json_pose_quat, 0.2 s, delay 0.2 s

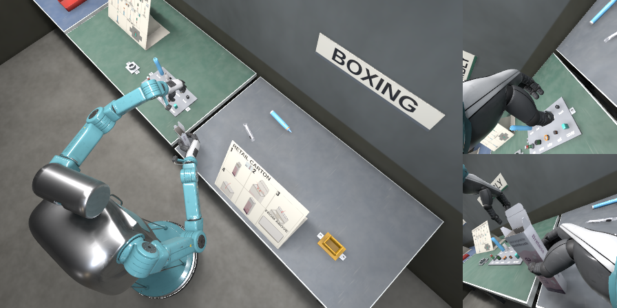R 562 67 919, 15 93 -34, 99 -16 0, 26, tips 15 26 124, 21 67 125, 4 67 125. L 695 190 1021, 5 21 -98, -100 4 -4, 46, tips 15 -17 124, 21 -78 125, 4 -77 125. Base. Camera 266 -613 2217, 26 31 -91, 61 -78 -9
{"right": {"position": [0.562, 0.067, 0.919], "rotation": [0.371, -0.622, -0.530, -0.440], "gripper": 0.026, "thumb": [0.015, 0.026, 0.124], "index": [0.021, 0.067, 0.125], "middle": [0.004, 0.067, 0.125]}, "left": {"position": [0.695, 0.190, 1.021], "rotation": [0.088, -0.690, 0.716, 0.058], "gripper": 0.046, "thumb": [0.015, -0.017, 0.124], "index": [0.021, -0.078, 0.125], "middle": [0.004, -0.077, 0.125]}, "base": [0.000, 0.000, 0.000]}

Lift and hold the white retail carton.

{"right": {"position": [0.562, 0.066, 0.930], "gripper": 0.008, "thumb": [0.016, 0.039, 0.121], "index": [0.020, 0.057, 0.123], "middle": [0.004, 0.061, 0.123]}, "left": {"index": [0.021, -0.077, 0.125]}}
